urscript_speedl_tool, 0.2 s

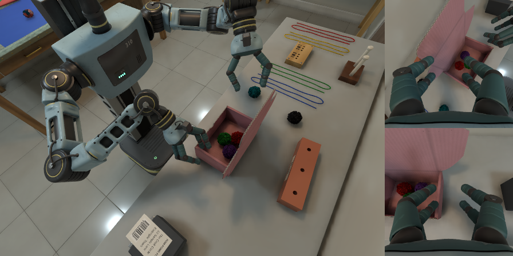R -20 551 236, 61 67 -42, -56 -1 -83, 44, tips 19 -30 131, 19 30 131, -19 30 131, -19 -30 131. L 135 418 390, 13 74 -66, -97 23 6, 54, tips 19 35 131, 19 -35 131, -19 -35 131, -19 35 131. Base. Camera 688, -6 86 51, 100 7 0

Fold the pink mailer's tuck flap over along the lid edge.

speedl(in_tool([-0.018, -0.060, 0.031, -0.06, -0.02, 0.06]), a=5) # right
rq_move(154) # right
set_thumb([0.000, 0.000, 0.000]) # right
set_index([0.000, 0.000, 0.000]) # right
set_middle([0.000, 0.000, 0.000]) # right
set_ring([0.000, 0.000, 0.000]) # right
speedl(in_tool([0.029, -0.136, -0.037, -0.18, 0.32, 0.60]), a=5) # left
rq_move(132) # left
set_thumb([0.000, 0.000, 0.000]) # left
set_index([0.000, 0.000, 0.000]) # left
set_middle([0.000, 0.000, 0.000]) # left
set_ring([0.000, 0.000, 0.000]) # left
set_base([0.000, 0.000, 0.00])
